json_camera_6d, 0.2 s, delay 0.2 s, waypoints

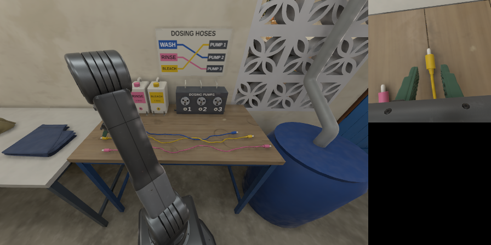R -463 60 733, -58 63 52, 5 -61 79, 34. Base. Camera 553, 0 -79 -61
{"arm": {"position": [-0.463, 0.060, 0.733], "rotation": [-0.816, -0.483, -0.318, 0.054, -0.611, 0.790], "gripper": 0.034}, "base": [0.000, 0.000, 0.000]}

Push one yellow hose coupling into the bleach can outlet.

{"arm": {"position": [-0.463, 0.059, 0.733], "rotation": [-0.816, -0.484, -0.316, 0.057, -0.611, 0.790], "gripper": 0.034}, "base": [0.000, 0.000, 0.000]}
